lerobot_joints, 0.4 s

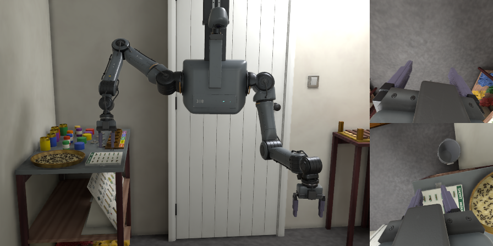R joints 41 135 -83 135 -29 4 87, 185 -532 957, 28 4 -96, 13 -99 0, 47. L joints 15 5 14 84 7 -100 -22, 502 383 762, 0 0 -100, 0 -100 0, 94. Torso joints 417. Base. Camera 2040 -65 1439, -98 -4 -19, -4 100 1
{"right_j1.pos": 41.4, "right_j2.pos": 135.4, "right_j3.pos": -83.4, "right_j4.pos": 135.3, "right_j5.pos": -29.3, "right_j6.pos": 4.5, "right_j7.pos": 86.7, "right_grip.pos": 50, "left_j1.pos": 14.8, "left_j2.pos": 5.0, "left_j3.pos": 13.7, "left_j4.pos": 83.9, "left_j5.pos": 7.4, "left_j6.pos": -99.6, "left_j7.pos": -21.8, "left_grip.pos": 100, "t1.pos": 417.2, "forward.pos": 0.0, "left.pos": 0.0, "turn_left.pos": 0.0}

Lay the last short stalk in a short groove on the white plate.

{"done": true}
